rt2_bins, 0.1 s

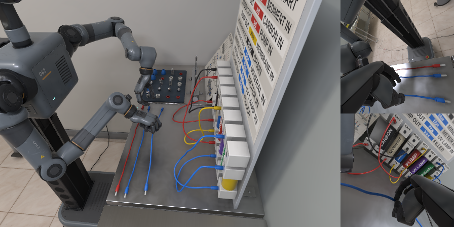R 496 -17 86, 22 -4 -97, 97 -12 23, 0, tips 17 36 108, 24 52 110, 6 45 63, -14 43 56. L 449 149 144, 41 -1 -91, 72 61 32, 29, tips 17 -24 124, 26 -70 125, 6 -70 125, -15 -70 121. Base. Camera 663 -668 791, -10 74 -67, 99 10 -3

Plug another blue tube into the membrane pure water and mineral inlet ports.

0 126 128 144 127 114 123 255 128 128 128 128 128 128 128 128 128 128 128 128 129 126 125 128 128 128 177 128 128 128 128 128 128 128 128 128 128 128 128 128 128 128
